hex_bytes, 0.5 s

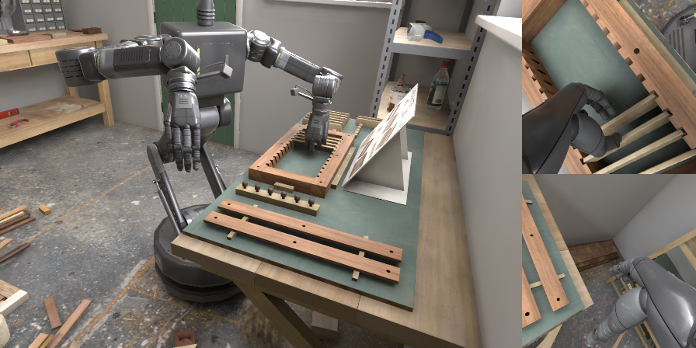R -140 347 734, 0 100 0, 20 0 -98, 96, tips 15 -12 123, 21 106 124, 4 106 125, -13 107 122, -28 104 102. L 223 504 1207, 23 82 53, 33 -58 75, 29, tips 15 -25 124, 24 -69 125, 7 -68 125, -10 -40 65, -22 -39 58. Base. Camera 1333, 2 47 88, 100 -5 0

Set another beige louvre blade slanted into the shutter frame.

7F88098078008008000008008008008008008008008008008008008008008008006D4A4C74C8AF80580AB3680080080080080080080080080080080080080A801812800800800
